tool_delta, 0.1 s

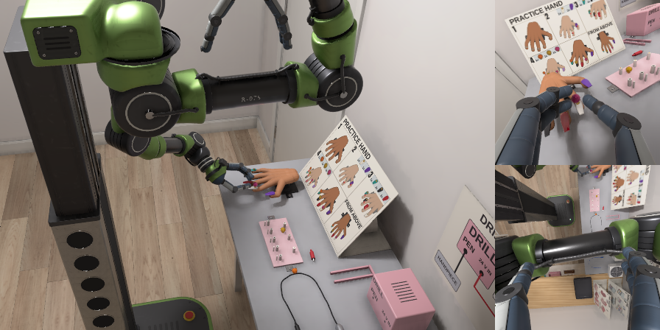R 12 393 807, 0 100 0, 98 0 22, 126, tips 0 -75 146, 12 74 147, -12 74 147. L 39 1144 1257, 95 31 -5, -17 39 -90, 14, tips 0 16 145, 12 -16 147, -12 -15 146. Base. Camera 2021, 2 65 76, 100 -3 0

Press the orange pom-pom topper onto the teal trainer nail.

R499500500 L529524520500488489499t500500500i500500500m500500500 B500500500
